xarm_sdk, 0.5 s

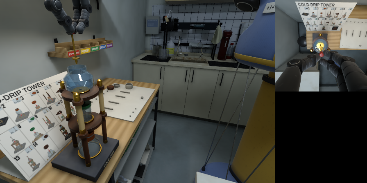R 946 43 492, 0 -4 -100, -56 -83 3, 2, tips 0 -13 176, 15 15 178, -15 8 176. Base. Camera 873 518 492, -21 -89 -40, -97 23 1
arm.set_servo_cartesian([945.9, 43.0, 491.5, 178.2, -1.4, -34.1])
arm.set_gripper_position(12)
arm.move_thumb(0.0, -13.3, 176.2)
arm.move_index(15.2, 15.0, 178.4)
arm.move_middle(-15.2, 7.6, 176.4)
base.move(0.0, 0.0, 0.0)

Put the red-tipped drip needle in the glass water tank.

arm.set_servo_cartesian([945.7, 43.0, 429.9, 178.2, -1.4, -34.1])
arm.set_gripper_position(0)
arm.move_thumb(0.0, -9.6, 174.8)
arm.move_index(15.2, 9.0, 176.4)
arm.move_middle(-15.2, 7.6, 176.3)
